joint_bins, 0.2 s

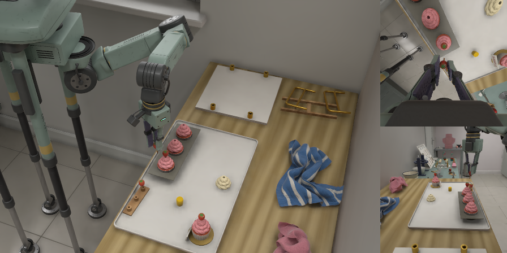R joints -21 110 70 111 64 100 37, 546 -265 977, 0 -1 -100, 74 -68 1, 17. Torso joints 592. Camera 783 -1217 1940, -10 73 -68, 99 14 0

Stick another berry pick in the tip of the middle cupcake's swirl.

104 121 121 135 130 134 144 32 128
